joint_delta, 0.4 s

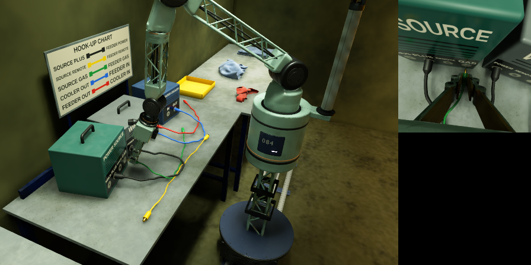R joints 51 53 122 31 -17 -7, 451 -604 80, 8 -34 -94, -97 -25 1, 16. Torso joints 333. Base. Camera 1449 152 1006, -78 -32 -53, -41 91 4

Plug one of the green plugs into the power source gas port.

R507500485512518481484
